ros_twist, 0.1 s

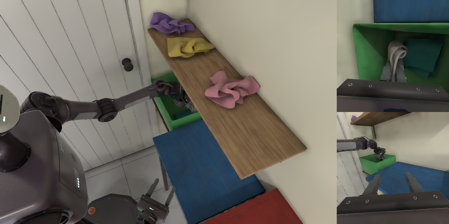R 394 -79 945, 74 66 -9, 67 -74 0, 64. L 723 337 825, 53 0 -85, -85 1 -53, 10. Base. Camera 335 -364 1800, 20 58 -79, 93 -38 -5

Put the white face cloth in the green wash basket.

right_twist: {linear: {x: 0.000, y: 0.000, z: 0.000}, angular: {x: 0.00, y: 0.00, z: 0.00}}
right_gripper: {position: 0.064}
left_twist: {linear: {x: -0.052, y: 0.001, z: -0.062}, angular: {x: 0.00, y: 0.48, z: -0.01}}
left_gripper: {position: 0.005}
cmd_vel: {linear: {x: 0.000, y: 0.000}, angular: {z: 0.00}}
